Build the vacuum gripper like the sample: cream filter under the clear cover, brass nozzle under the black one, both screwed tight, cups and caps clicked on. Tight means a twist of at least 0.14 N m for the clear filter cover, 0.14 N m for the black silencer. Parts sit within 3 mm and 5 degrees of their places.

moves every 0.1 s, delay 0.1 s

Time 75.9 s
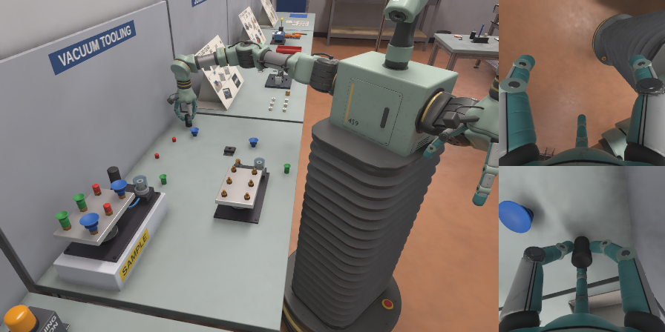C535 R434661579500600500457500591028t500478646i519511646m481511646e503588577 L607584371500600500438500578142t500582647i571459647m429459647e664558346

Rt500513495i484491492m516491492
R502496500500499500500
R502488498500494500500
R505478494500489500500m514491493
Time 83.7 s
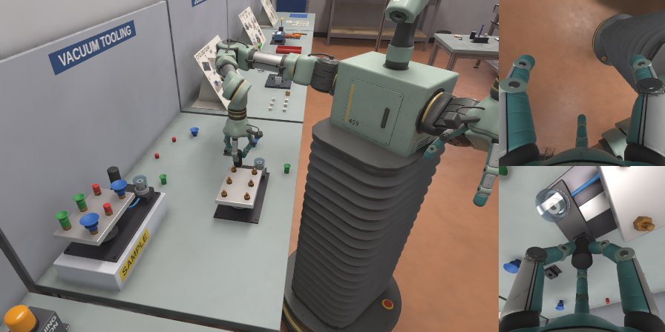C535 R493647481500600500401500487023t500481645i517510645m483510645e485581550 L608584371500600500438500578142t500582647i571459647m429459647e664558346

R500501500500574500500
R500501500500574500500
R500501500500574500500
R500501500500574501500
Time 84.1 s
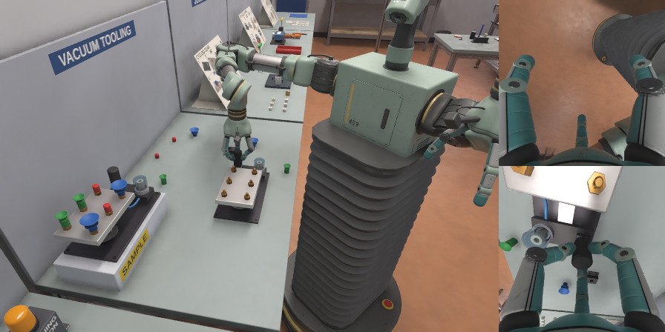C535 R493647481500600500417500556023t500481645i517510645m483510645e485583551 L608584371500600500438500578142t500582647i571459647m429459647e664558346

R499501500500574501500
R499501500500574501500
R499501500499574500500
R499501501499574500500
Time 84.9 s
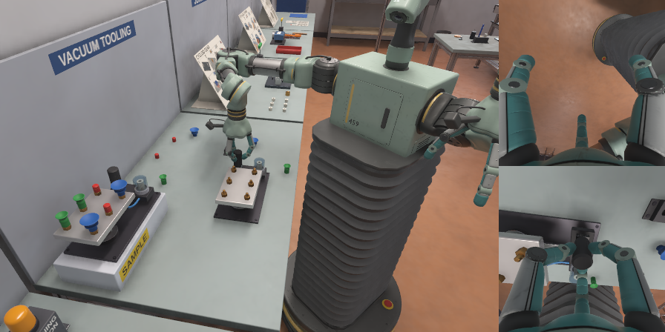C535 R493647481500600500564500577023t500482645i517510645m483511645e485589551 L608584371500600500438500578142t500582647i571459647m429459647e664558346

R500500501500574501500
R500500501500574500500
R500500501500574500500
R500500501500574500500
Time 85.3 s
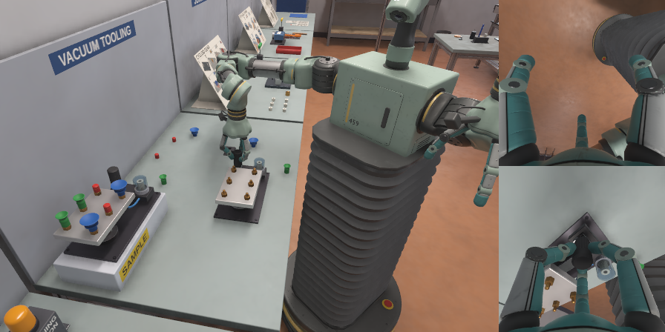C535 R493647481500600500600500505023t500482645i517510645m483511645e485592551 L608584371500600500438500578142t500582647i571459647m429459647e664558346

R500500501500574501500
R500500501500574501500i471485480m527482481
R500500501500574500500e500508499
R500500501500570500500
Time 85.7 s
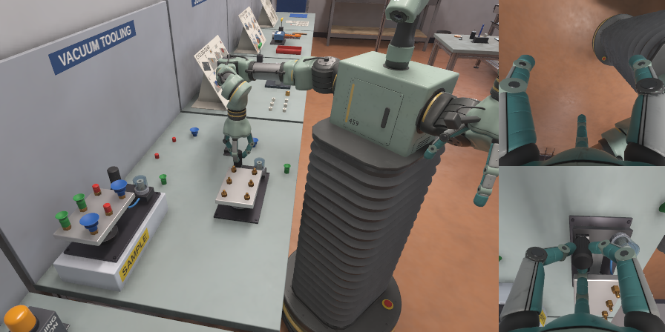C535 R493647481500600500571500429022t500482645i517510645m484510645e485596551 L608584371500600500438500578142t500582647i571459647m429459647e664558346

R500500501500551500500
R500500501500529500500
hold
hold
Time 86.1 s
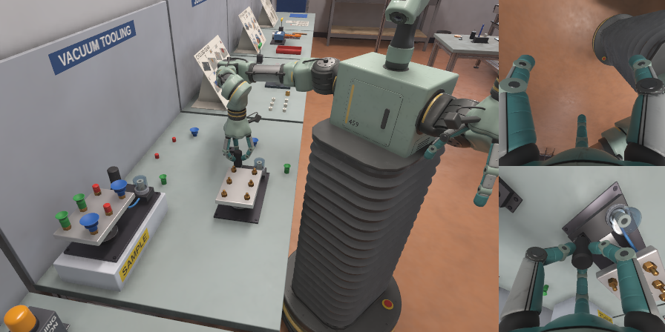C535 R493647481500600500516500401022t500481645i517510645m483510645e485597551 L608584371500600500438500578142t500582647i571459647m429459647e664558346

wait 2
Rt500512495i484492492m515490492
Rt500501500i499500500m501500500
Rt500499500i501501500m499501500
Rt500498500i502501500m498501500
Rt500497500i502501500m497501500
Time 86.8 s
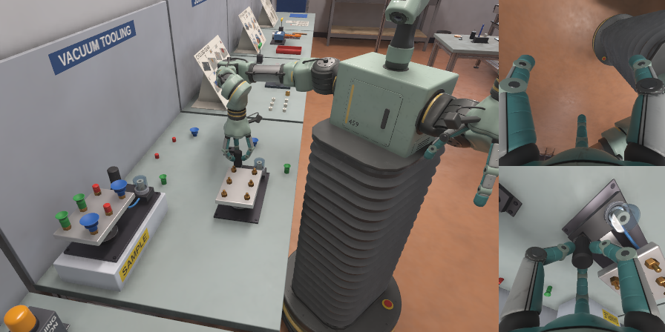C535 R493647481500600500513500401026t500480646i519511646m482511646e485597551 L608584371500600500438500578142t500582647i571459647m429459647e664558346

Rt500494500i504502500m495502500
Ri505503500
Rt500496501m496502501
Rt500498501i502501501
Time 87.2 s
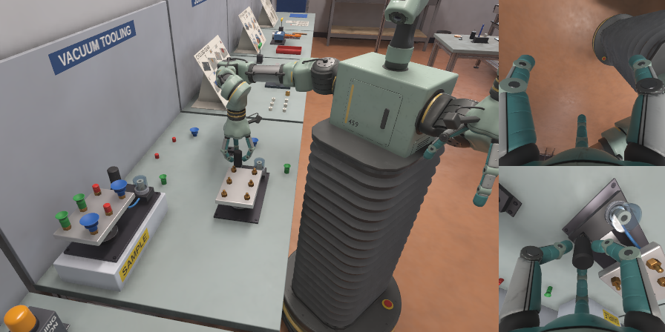C535 R493648482500600500513500401037t500474646i523514646m478513646e485598551 L608584371500600500438500578142t500582647i571459647m429459647e664558346

hold
R501499500t500499500
L501499501
R501500500500488500500
R501500500500466500500
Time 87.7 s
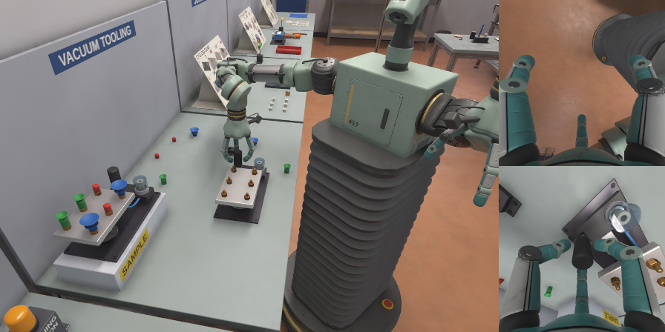C535 R493648481500600500513500401041t500472647i524514647m476514647e485598551 L608584371500600500438500578142t500582647i571459647m429459647e664558346

R501499500500445500500
R501498501500433500500
R501498501500429500500
R501499501500428500500
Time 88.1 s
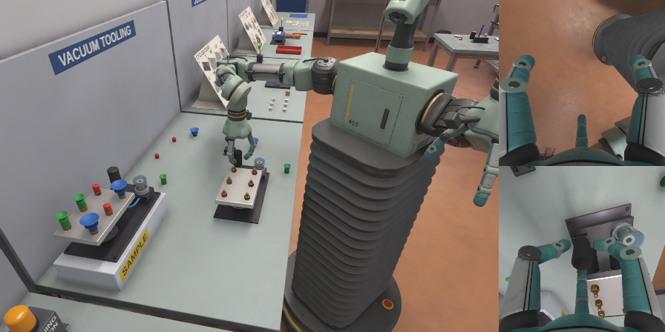C535 R493648481500600500574500432041t500472646i524514647m476514647e485595551 L608584371500600500438500578142t500582647i571459647m429459647e664558346

R501499501500427500500
R501499501500427500500
R501499501500427500500
R501499501500427500500
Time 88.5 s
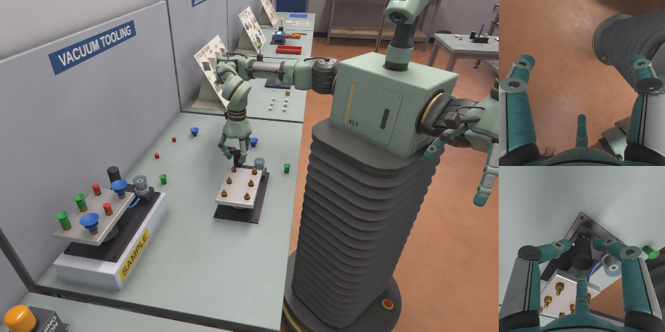C535 R493648481500600501600500509041t500472646i524514647m476514647e485592551 L608584371500600500438500578142t500582647i571459647m429459647e664558346

R501499500500427500500
R500499500500428500500
R500498500500428500500e499489500
R501499501500428499500
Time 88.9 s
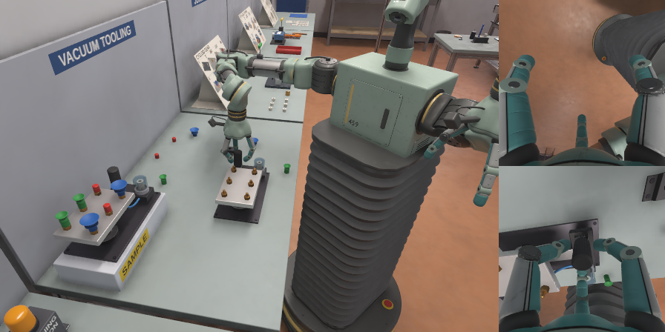C535 R493648481500600500560500580041t500472646i524514647m476514647e485589551 L608584371500600500438500578142t500582647i571459647m429459647e664558346

R501499501500427499500
R501499501500427500500
R501499501500427500500
R501498501500427500500
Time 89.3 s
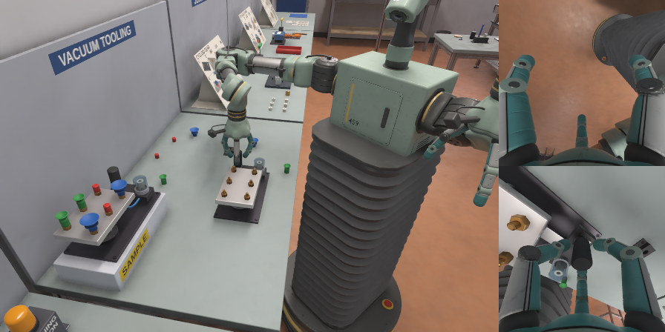C535 R493648481500600500492500600041t500472646i524514647m476514647e485587551 L608584371500600500438500578142t500582647i571459647m429459647e664558346

R500499501500427500500
R500499501500427500500
R501499501500428500500e500489499
R501499500500428499500
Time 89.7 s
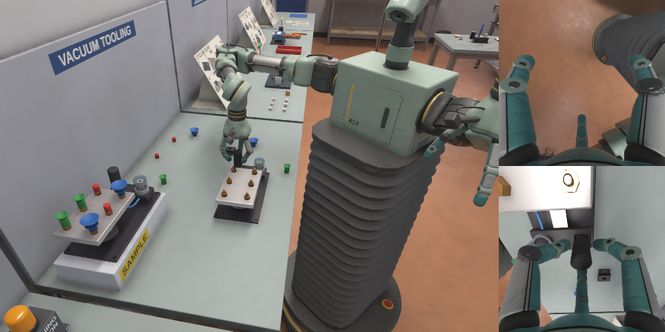C535 R493648481499600500421499561041t500472646i524514647m476514647e485584551 L608584371500600500438500578142t500582647i571459647m429459647e664558346

R501498500500440499500
R501498500500462500500
R501499501
hold
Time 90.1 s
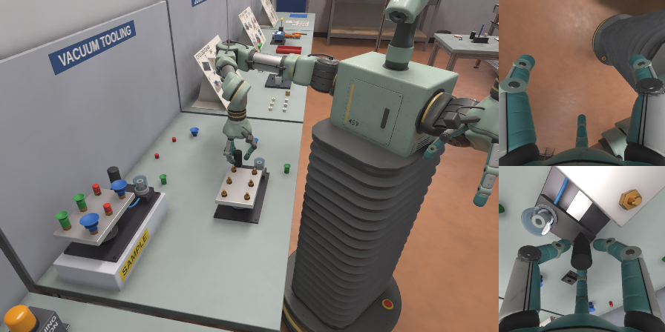C535 R493648481500600500400500502041t500472646i524514647m476514647e485581551 L608584371500600500438500578142t500582647i571459647m429459647e664558346

hold
hold
Rt500504500i496497500m503498500
Rt500510500i495497500m504497500
Rt500505500i495497500m504497500
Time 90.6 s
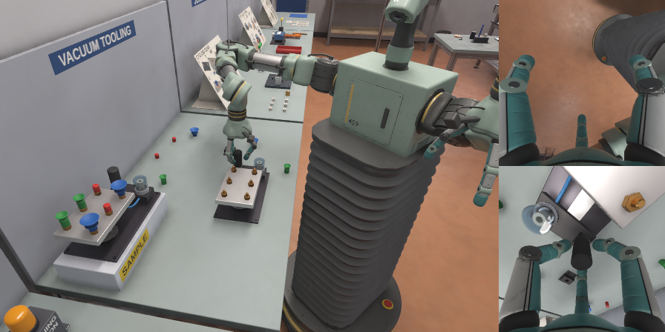C535 R493648481500600500400500501037t500474647i523513647m477514647e485581551 L608584371500600500438500578142t500582647i571459647m429459647e664558346

Rt500505500i495497500m504497500
Rt500500499i495497500m504498500
Rt500501499i498499499m501500499
Rt500510496i488493493m511494494
Rt500519491i478487486m522488487
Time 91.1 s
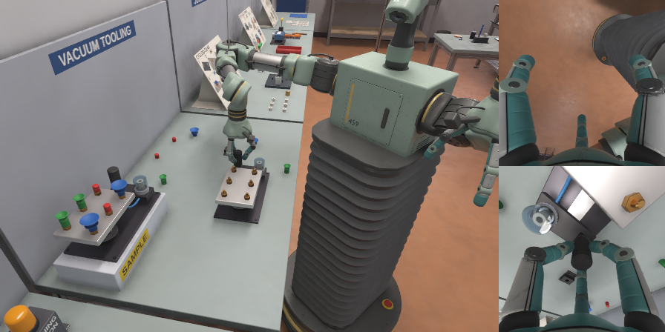C535 R493648481500600500400500501025t500479646i517510646m482510645e485581551 L608584371500600500438500578142t500582647i571459647m429459647e664558346

R501498501500503500500t500526486i470483478m529483480
R500498501500523500500t500523488i473484481m525485483
R500498501500545500500t500519491i476487485m521487487
R500498500500562500500
R500498501500570500500t500520490i475486484m522486486
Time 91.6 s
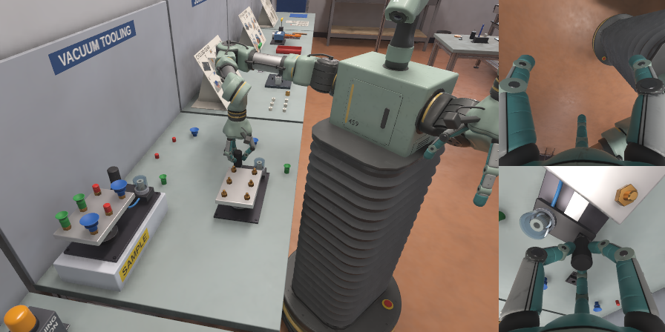C535 R493648481500600500405500531023t500480646i517509646m483510645e485583551 L608584371500600500438500578142t500582647i571459647m429459647e664558346

R500498501500572500500t500519490i477487485m521487487
R500498501500573501500t500521489i475485483m523485485
R501498501500573501500t500523488i472484481m526484483
R501498501500573501500t500525486i470483478m529483480e500505499
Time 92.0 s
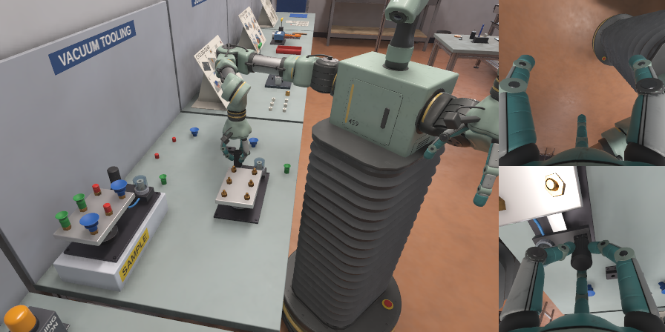C535 R493648481500600500457500590023t500480646i517509646m483509645e485586551 L608584371500600500438500578142t500582647i571459647m429459647e664558346

R501498500500573500500
R500497500500573500500m528483480
R500497501500573500500i471483479
R501497501500573501500
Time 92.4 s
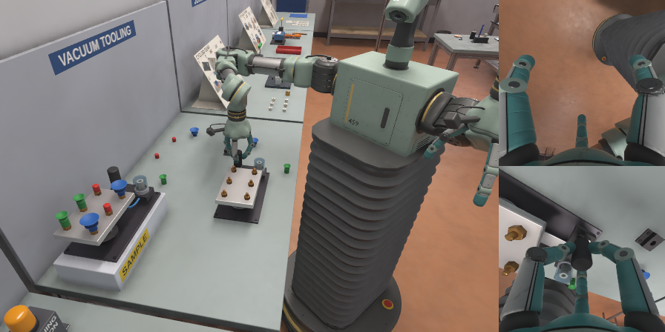C535 R493648481500600500528500596023t500481646i516510646m483510645e485587551 L608584371500600500438500578142t500582647i571459647m429459647e664558346

R501497501500573501500
R501497500500573501500
R500497500500572500500
R500497500500572500500
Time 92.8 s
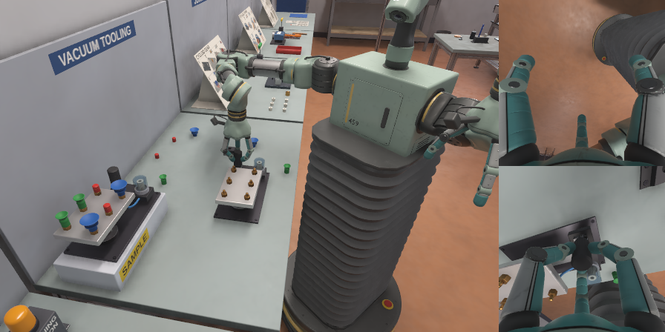C535 R493648481500600500590500543023t500481646i516510646m483510645e485591551 L608584371500600500438500578142t500582647i571459647m429459647e664558346

R500497501500573500500e500508498
R500497500500573500500
R500497500500573501500t500523487i472482479m527483481
R500497500500573501500
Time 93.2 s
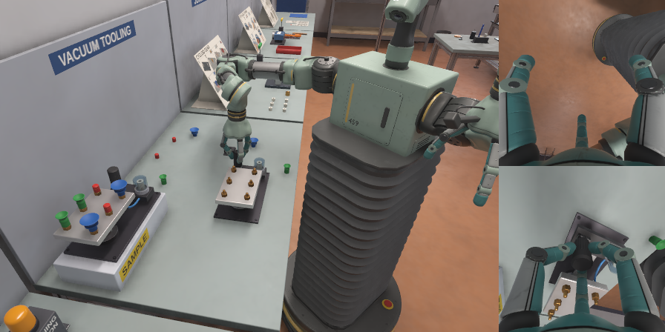C535 R493648481500600500593500463023t500481646i517510646m483510645e485594551 L608584371500600500438500578142t500582647i571459647m429459647e664558346

R500497501500573501500
R500497501500569500500
R500497501500550500500e500505499
hold
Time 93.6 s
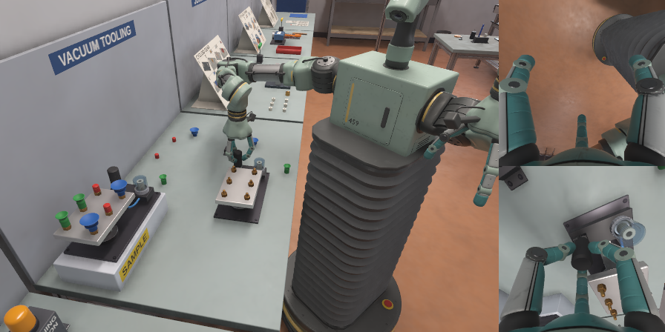C535 R493648481500600500527500404023t500481646i517509646m484510645e485598550 L608584371500600500438500578142t500582647i571459647m429459647e664558346

hold
hold
Rm526482481
hold
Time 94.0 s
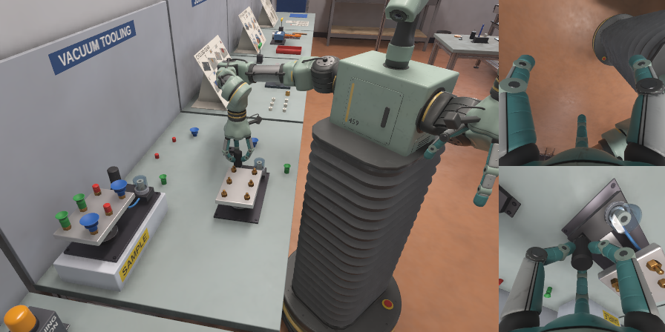C535 R493648481500600500512500401023t500481646i517509646m484510645e485598550 L608584371500600500438500578142t500582647i571459647m429459647e664558346

Rt500512494i484491491m514490492
Rt500501500i499500500m501500500
R500498501t500499500i501501500m499501500
Rt500498500i502501500m498501500
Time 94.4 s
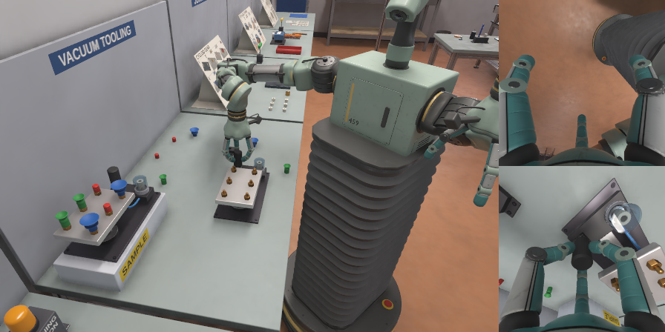C535 R493648481500600500512500401027t500479646i519511647m482511646e485598551 L608584371500600500438500578142t500582647i571459647m429459647e664558346

Rt500497499i502501499m497501499
R501499500500500500500t500494500i504502499m495502500
Ri505503500
Rt500496501m496502501
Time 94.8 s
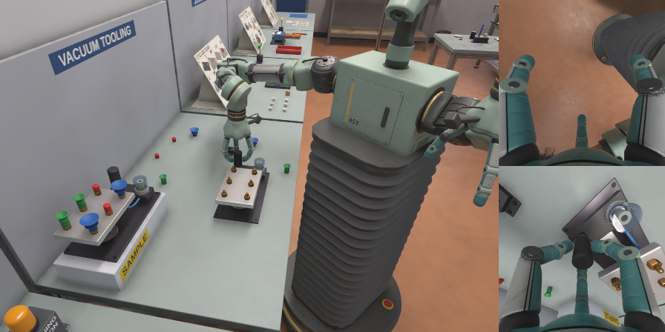C535 R493648481500600500512500401036t500474646i523513646m478513646e485598550 L608584371500600500438500578142t500582647i571459647m429459647e664558346

Ri502501501
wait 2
R501500501
R501501501500488500500
R501500501500465500500
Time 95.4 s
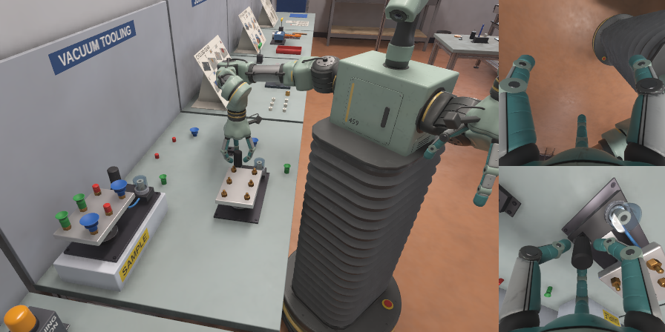C535 R493648481500600500512500401040t500472647i525514647m476514646e485598550 L608584371500600500438500578142t500582647i571459647m429459647e664558346

R501499501500445500500
R501499501500433500500
R501499501500429500500
R501499501500428500500
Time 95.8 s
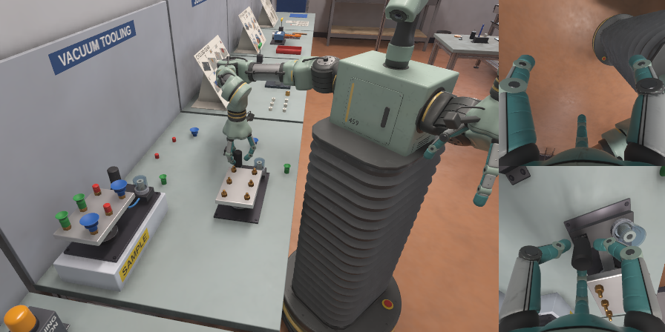C535 R493648481500600500558500419040t500472647i525514647m476514646e485596551 L608584371500600500438500578142t500582647i571459647m429459647e664558346

R501499501500427500500
R501499501500427500500
R501498500500427500500
R501498500500428500500
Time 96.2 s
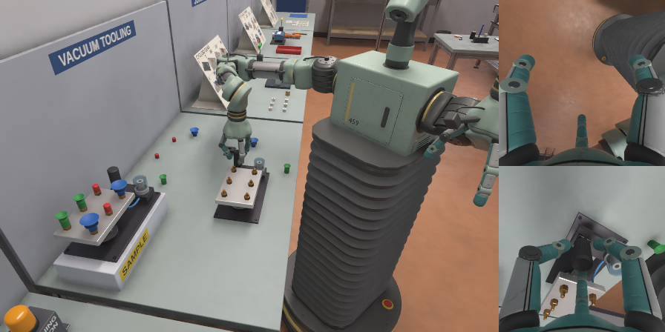C535 R493649481500600500600500499040t500472647i525514647m476514646e485592551 L608584371500600500438500578142t500582647i571459647m429459647e664558346

R500499500500428500500
R501499501500428500500
R500499501500427500500e499489500
R501499501500427500500
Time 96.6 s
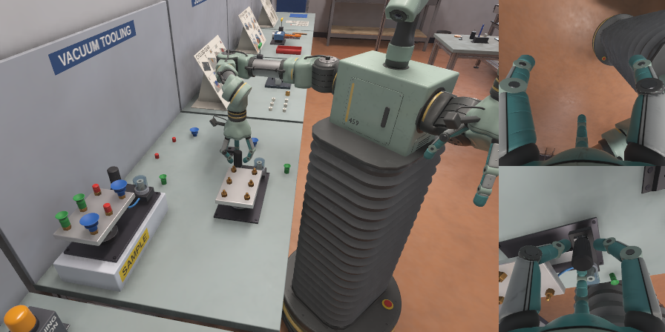C535 R493649481500600500569500573040t500472647i525514647m476514646e485589551 L608584371500600500438500578142t500582647i571459647m429459647e664558346

R501499501500427500500
R501499501500427500500
R501499501500427500500
R501498501500427500500
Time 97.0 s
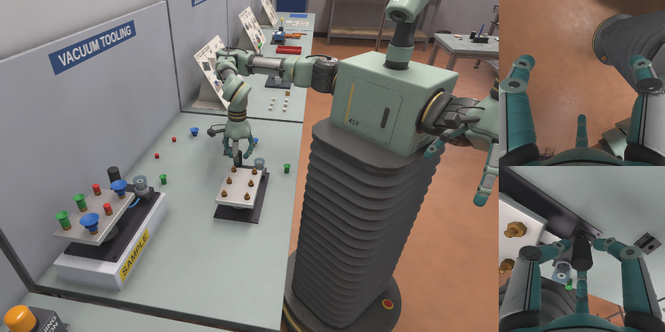C535 R493649481500600500492500600040t500472647i525514647m476514646e485586551 L608584371500600500438500578142t500582647i571459647m429459647e664558346

R501498501500428500500
R500498501500428500500
R500499500500428500500e499490497
R501499500500427500500
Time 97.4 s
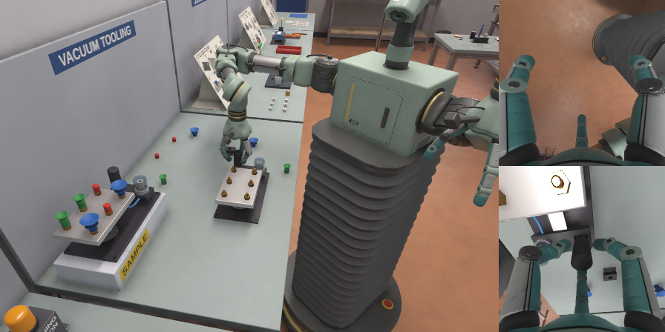C535 R493648481500600500428500569040t500472647i525514647m476514646e485584551 L608584371500600500438500578142t500582647i571459647m429459647e664558346

R501499500500439500500
R501500501500462500500
hold
R500498501500495500500
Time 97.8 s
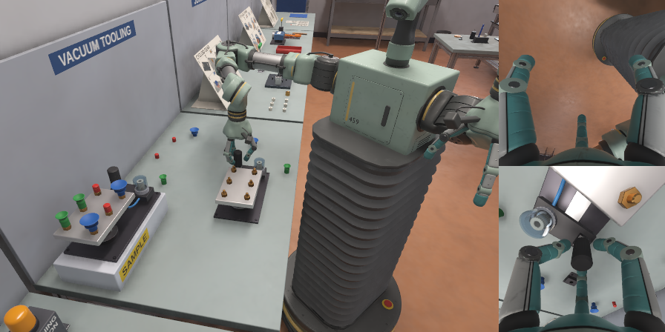C535 R493649481500600500400500506040t500472647i525514647m476514646e485582551 L608584371500600500438500578142t500582647i571459647m429459647e664557346

hold
hold
hold
Rt500504500i495498500m503498501
Rt500505500i495497500m508495501
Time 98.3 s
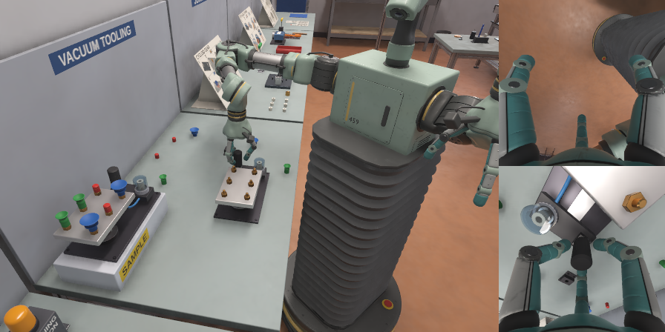C535 R493648481500600500400500501040t500472647i525514647m476514646e485581551 L608584371500600500438500578142t500582647i571459647m429459647e664557346

Rt500505500i495497500m504497500
Rt500505500i495497500m506497500
Rt500503500i497498499m502499499
Rt500509496i489494494m513493494
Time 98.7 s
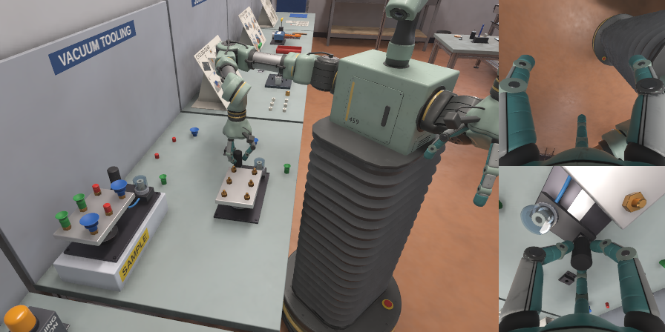C535 R493648481500600500400500501029t500477647i519511647m481511647e485581551 L608584371500600500438500578142t500582647i571459647m429459647e664557346

Rt500516492i480489488m521487487
Rt500518491i478487487m523486486
R501499500500503500500
R501498500500523500500i478487487m522486486
R501498500500545500500t500518490i478487486m523486485
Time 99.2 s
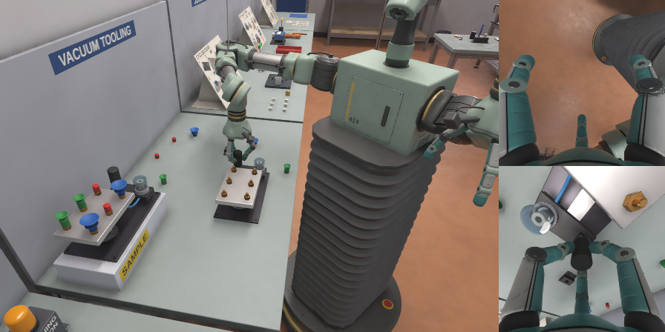C535 R493649481500600500400500502024t500479646i517510646m484510646e485582551 L608584371500600500438500578142t500582647i571459647m429459647e664557346

R501498500500563500500
R501498500500570501500t500520489i476485484m525485483
R501498500500572501500t500521489i474484483m527483481
R501498500500572501500t500525486i470482478m531481476
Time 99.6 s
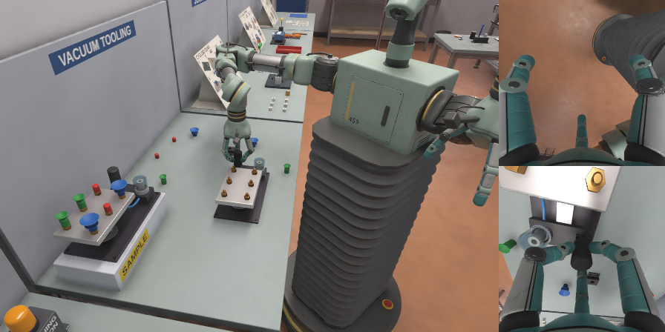C535 R493649481500600500418500558024t500480646i517510646m484510646e485584551 L608584371500600500438500578142t500582647i571459647m429459647e664557346

R501498500500573500500i470481477
R500498500500573500500
R500498500500573500500i471481478
R500498500500573501500e499505499
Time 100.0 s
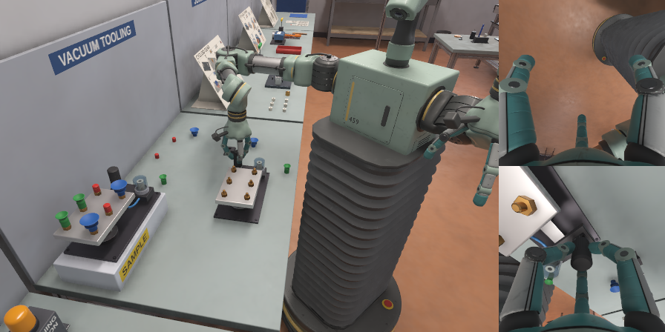C535 R493649481500600500487500599023t500480646i517510646m484510646e485587551 L608584371500600500438500578142t500582647i571459647m429459647e664557346

R500498500500573501500
R500498500500573501500
R500497500500573500500
R500498500500573500500
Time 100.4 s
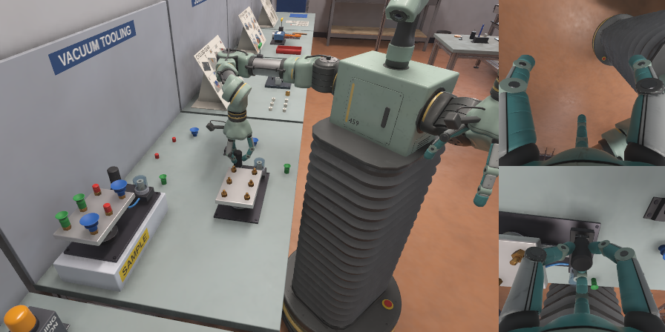C535 R493649481500600501572500569023t500480645i517510646m484510646e485590551 L608584371500600500438500578142t500582647i571459647m429459647e664558346

R500498501500573501500
R500497501500573501500
R500497501500573501500
R500498501500573500500
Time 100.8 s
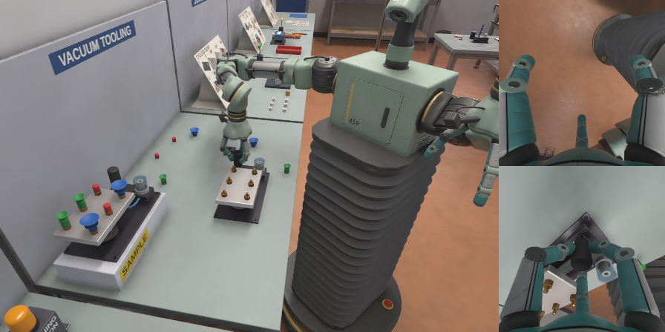C535 R493649481500600500600500503023t500480645i517510646m484510646e485593551 L608584371500600500438500578142t500582647i571459647m429459647e664558346

R500498501500573500500
R500497501500573500500
R500497501500573501500
R500497501500572501500
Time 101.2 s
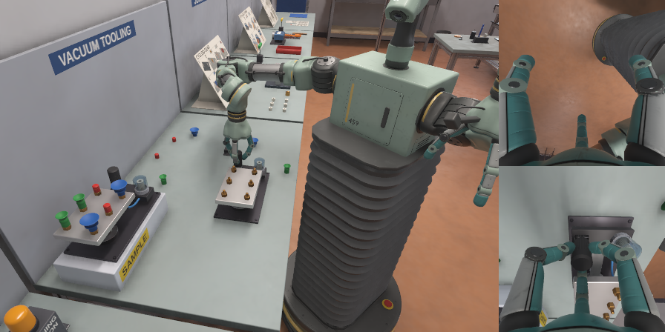C535 R493649481500600500570500428023t500480645i517510646m484510646e485597551 L608584371500600500438500578142t500582647i571459647m429459647e664558346

R501497501500572500500
R501497502500569500500e501508498
R501497502500550500500
R501497501500528500500
